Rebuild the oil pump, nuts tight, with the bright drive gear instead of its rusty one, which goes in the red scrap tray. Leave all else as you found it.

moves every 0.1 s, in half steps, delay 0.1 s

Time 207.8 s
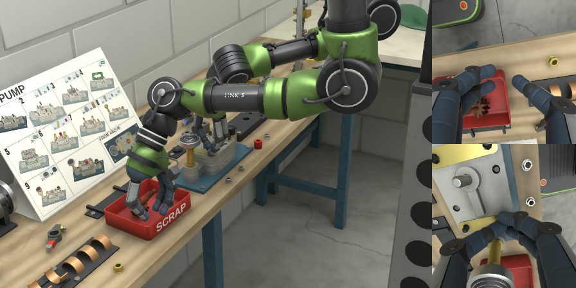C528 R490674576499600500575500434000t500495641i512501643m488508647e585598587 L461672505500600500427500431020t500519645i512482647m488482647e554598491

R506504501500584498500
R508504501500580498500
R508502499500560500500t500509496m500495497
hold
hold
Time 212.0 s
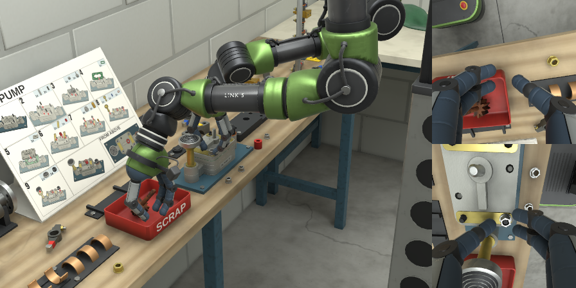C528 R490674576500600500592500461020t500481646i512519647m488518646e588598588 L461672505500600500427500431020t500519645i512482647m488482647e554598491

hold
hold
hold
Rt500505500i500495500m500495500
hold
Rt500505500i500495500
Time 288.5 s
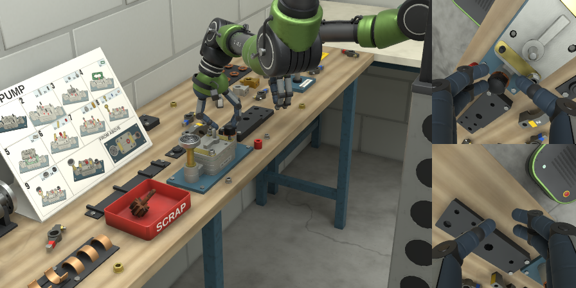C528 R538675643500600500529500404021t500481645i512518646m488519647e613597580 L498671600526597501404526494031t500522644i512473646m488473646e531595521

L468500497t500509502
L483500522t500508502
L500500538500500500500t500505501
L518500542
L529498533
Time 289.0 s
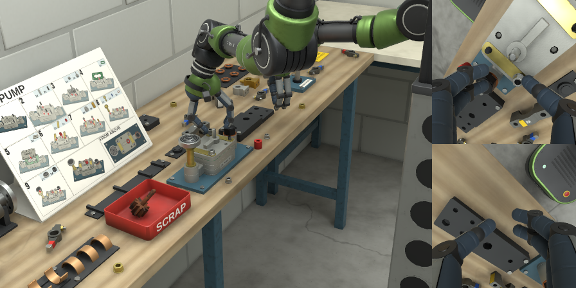C528 R537675643500600500530500404021t500481645i512518646m488519647e613597580 L494672602526597501404526494043t500533647i512473646m488473646e529594524

L533498514t500496499
L531498491t500494499
L517500472t500494499
L503502456t500494499
L485504450t500496499
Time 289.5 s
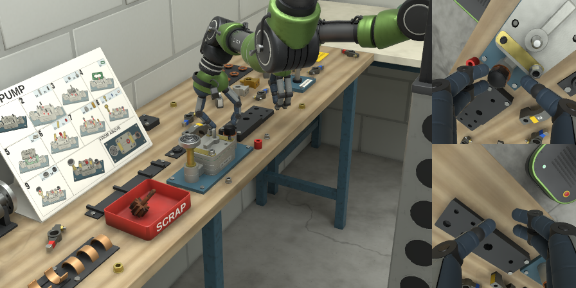C528 R538675643500600500529500404021t500481645i512518646m488519647e613597580 L499671604526597502404526495037t500527645i512473646m488473646e530594524

L473500451
L469500472t500504501
L470500497t500507502
L483500522t500507501
L500500536t500505501
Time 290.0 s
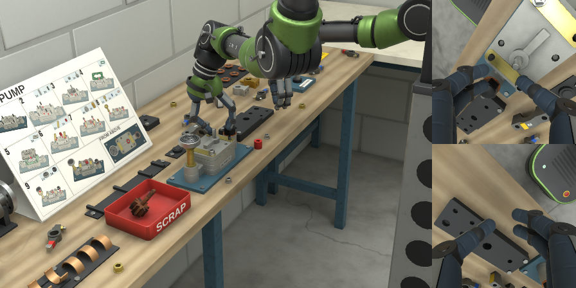C528 R538675642500600500530500404021t500481645i512518646m488519647e613597580 L495671599526597501404526494035t500525645i512473646m488473646e530594521

L516500542t500505501
L528500537
L534502518t500498500
L535500496t500495499
L521500472t500494499
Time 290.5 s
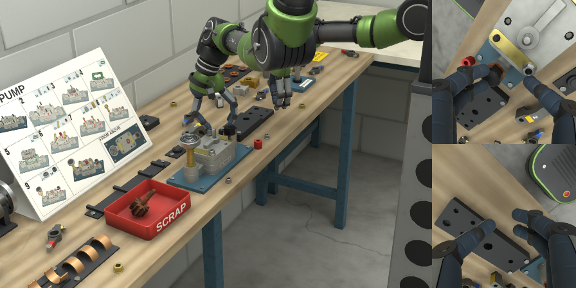C528 R538675643500600500529500404021t500481645i512518646m488519647e613597580 L498672605526597501404526494042t500532646i512473646m488473646e530593526

L505500456t500495499
L485500452t500497500
L473500457
L468502476t500504501
L470500499t500507502
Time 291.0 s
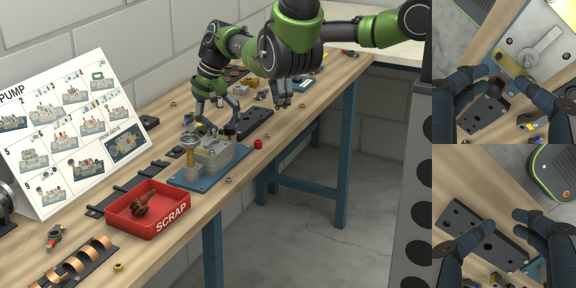C528 R538675643500600500529500404021t500481645i512518646m488519647e613597580 L497672599526597501404526494031t500521644i512473646m488473646e531595521

L483500522t500507501
L500500536t500506501
L516498542
L530500537
L534500518t500497500
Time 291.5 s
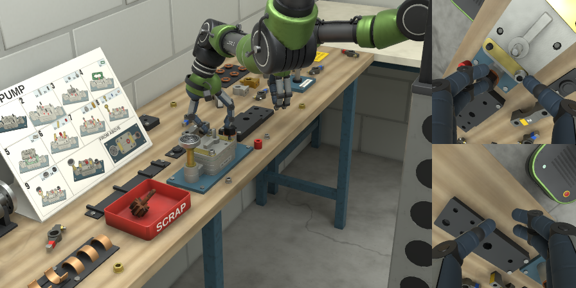C528 R538675643500600500530500404021t500481645i512518646m488519647e613597580 L495672604526597501404526494045t500535646i512473646m488473646e529593526

L532500498t500494499
L521500472t500493499
L507500456t500493499
L487502450
L473500457
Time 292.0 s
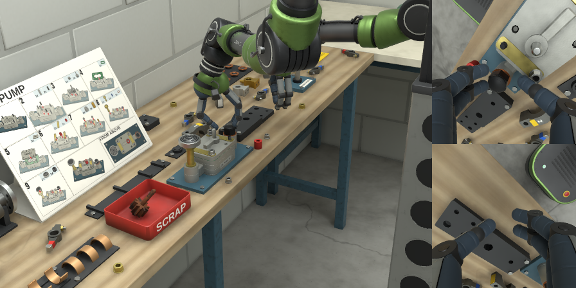C528 R538675643500600500529500404021t500481645i512518646m488519647e613597580 L499672602526597502404526494034t500525645i512473646m488473646e530594524

L468502476t500503501
L472502499t500506502
L485502523t500506501
L502500536t500505501
L518498542t500505501
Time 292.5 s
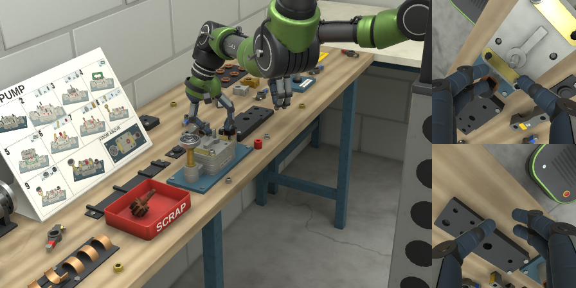C528 R538675642500600500530500404021t500481645i512518646m488519647e613597580 L494672600526597501404526493039t500530646i512473646m488473646e529594524

L530498537
L534500518t500497499
L533500496t500494499
L521500472t500492499
L505500456t500494499
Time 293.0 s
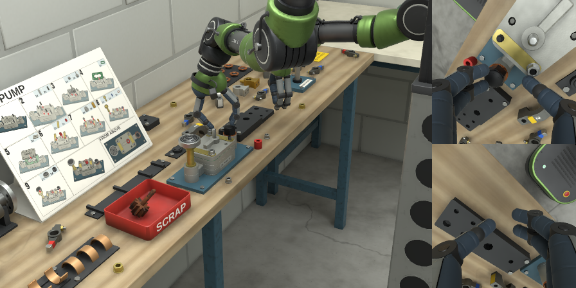C528 R538675643500600500529500404021t500481645i512518646m488519647e613597580 L498672605526597502404526494041t500531646i512473646m488473646e529593526

L487502450t500496499
L473500457
L470502477t500503501
L474502499t500506502
L488502521t500506502
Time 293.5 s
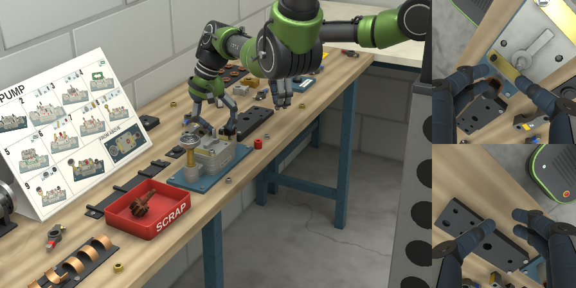C528 R538675642500600500529500404021t500481645i512518646m488519647e613597580 L495672598526597501404526494034t500525645i512473646m488473646e530594521

L500498536t500505501
L509498543t500505501
L513500544
Lt500498500
L508500515t500496499
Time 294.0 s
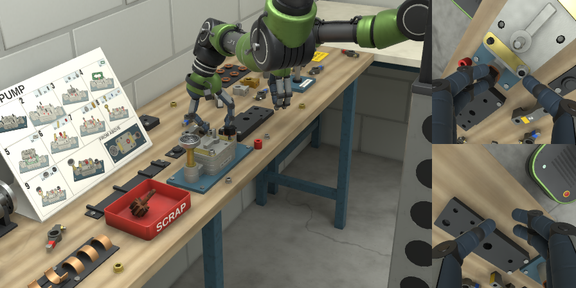C528 R538675643500600500529500404021t500481645i512518646m488519647e613597580 L495672605526597501404526494042t500532646i512473646m488473646e528593527

Lt500497499
hold
hold
Lt500499500
hold
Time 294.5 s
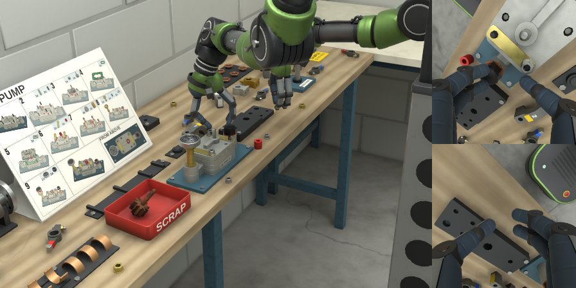C528 R538675643500600500529500404021t500481645i512518646m488519647e613597580 L495672606526597501404526494038t500529645i512473646m488473646e528592529

L509500493
L524502484
L529502471
L518500460
L501502452
L481502452
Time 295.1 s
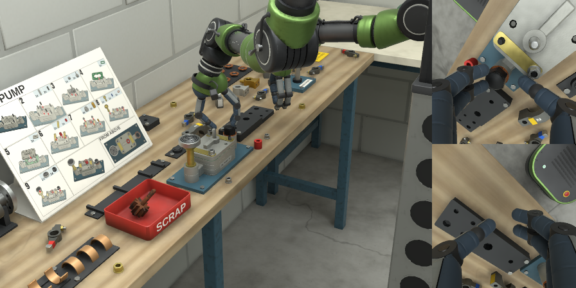C528 R538675643500600500529500404021t500481645i512518646m488519647e613597580 L499672603526597502404526494035t500525645i512473646m488473646e531594523

L470502464t500505501
L467502486t500508502
L477500512t500509502
L492500533t500507501
L508498541t500504501
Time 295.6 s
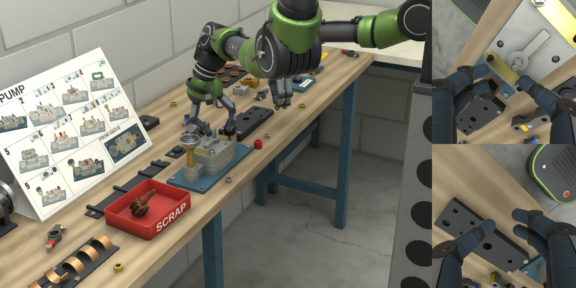C528 R538675642500600500530500404021t500481645i512518646m488519647e613597580 L495672599526597501404526494038t500529646i512473646m488473646e530594522

L522498541t500501500
L531498526t500498500
L534498506t500495499
L524498483t500494499
L510500463t500494499
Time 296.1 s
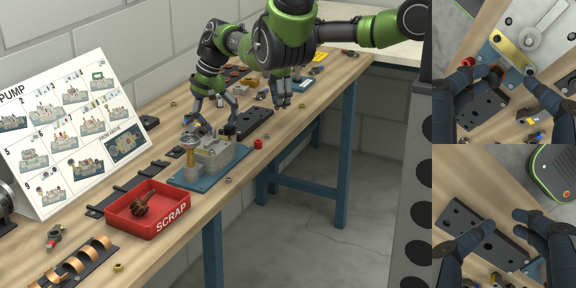C528 R538675643500600500529500404021t500481645i512518646m488519647e613597580 L498672605526597502404526494043t500533646i512473646m488473646e530593526

L493502453
L480502445t500496499
L471500457
L470502483t500506502
L477504508t500508502
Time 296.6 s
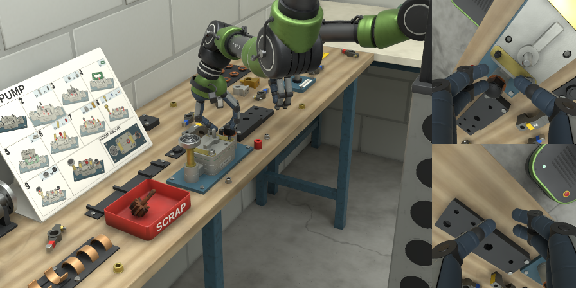C528 R538675643500600500529500404021t500481645i512518646m488519647e613597580 L497672599526597502404526495030t500521643i512473646m488473646e531595521

L491500531t500506501
L508498541t500505501
L523498543
L533498528t500498500
L535498508t500495500
